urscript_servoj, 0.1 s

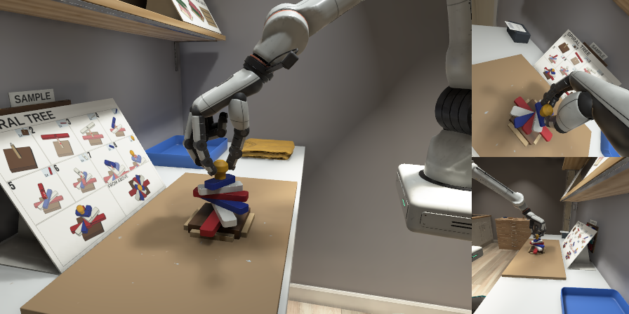R joints -32 10 112 -18 26 10, 568 324 160, -1 0 -100, 91 42 -1, 20, tips 12 45 177, 41 83 179, 16 90 177, -14 59 87, -31 57 79. Torso joints 522. Base. Camera 310 901 354, 35 -90 -28, -93 -36 0
servoj([-0.5601, 0.1697, 1.9520, -0.3159, 0.4528, 0.1727])
rq_move(218)
set_thumb([0.012, 0.045, 0.177])
set_index([0.041, 0.083, 0.179])
set_middle([0.016, 0.090, 0.177])
set_ring([-0.014, 0.059, 0.087])
set_little([-0.031, 0.057, 0.079])
set_torso([0.522])
set_base([0.000, 0.000, 0.0000])

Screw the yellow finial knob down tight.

rq_move(243)
set_thumb([0.023, 0.059, 0.174])
set_index([0.036, 0.076, 0.176])
set_middle([0.012, 0.080, 0.174])
set_little([-0.030, 0.057, 0.079])
